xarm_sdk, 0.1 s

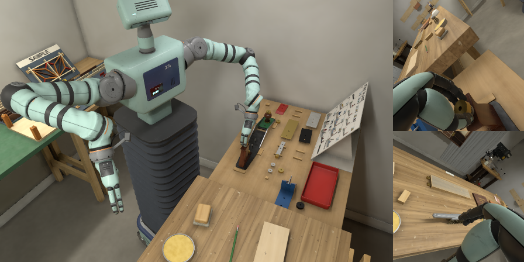R 396 -466 420, 0 0 -100, 87 -50 0, 81, tips 13 -10 103, 18 89 104, 3 90 105. L 354 215 140, 0 1 -100, -44 90 1, 18, tips 13 -24 104, 20 -54 105, 5 -56 104. Base. Camera 946 -677 1081, -55 54 -63, 72 69 -5
right.set_servo_cartesian([396.4, -466.0, 420.1, 179.9, -0.3, 60.2])
right.set_gripper_position(850)
right.move_thumb(12.6, -10.3, 103.3)
right.move_index(17.8, 89.0, 104.3)
right.move_middle(3.4, 89.6, 105.3)
left.set_servo_cartesian([353.6, 215.0, 140.0, 179.2, 0.2, -154.1])
left.set_gripper_position(192)
left.move_thumb(13.2, -24.3, 104.0)
left.move_index(19.9, -54.0, 104.5)
left.move_middle(5.2, -56.1, 104.4)
base.move(0.0, 0.0, 0.0)

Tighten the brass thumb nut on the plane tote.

right.set_servo_cartesian([396.7, -466.2, 419.9, 180.0, -0.4, 60.2])
left.set_servo_cartesian([356.0, 215.3, 139.8, 179.5, -0.1, -180.6])
left.set_gripper_position(37)
left.move_thumb(12.9, -39.2, 99.0)
left.move_index(18.8, -47.4, 102.6)
left.move_middle(4.5, -48.8, 102.6)
